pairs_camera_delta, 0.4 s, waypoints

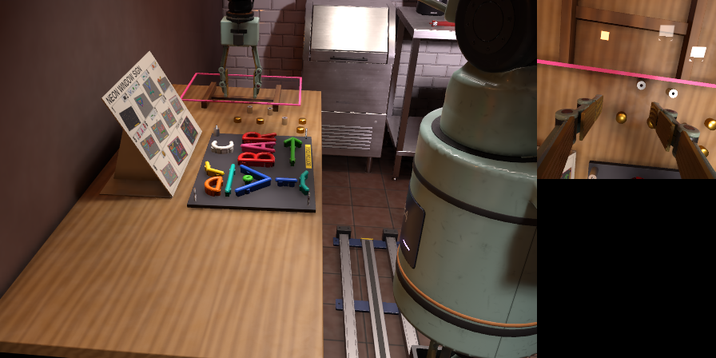R -96 -305 1794, -2 88 48, 100 5 -5, 87. Base. Camera 694, 2 -88 -48

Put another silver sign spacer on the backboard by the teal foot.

position x=+21 y=+1 z=+26 rotation rx=+0.0 ry=-0.7 rz=-0.4 grip=-46 | base forward=+0 left=+0 turn_left=+0.0
